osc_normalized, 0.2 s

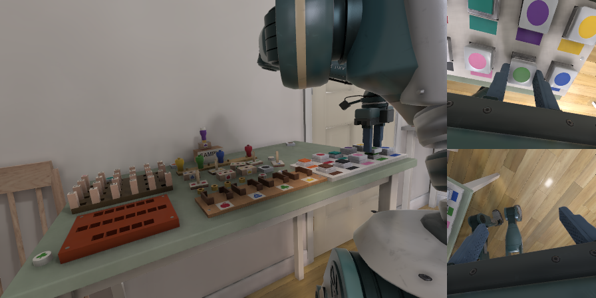R 384 -271 235, 0 0 -100, 0 -100 0, 110. L 389 23 44, 0 0 -100, 71 -70 0, 36. Base. Camera -361 210 211, 91 37 -20, 36 -93 -10

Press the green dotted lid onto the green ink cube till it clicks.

[0.000, 0.000, 0.000, 0.000, 0.000, 0.000, -1.00, 0.007, 0.002, -0.008, 0.000, 0.000, 0.000, 0.51, 0.000, 0.000, 0.000]
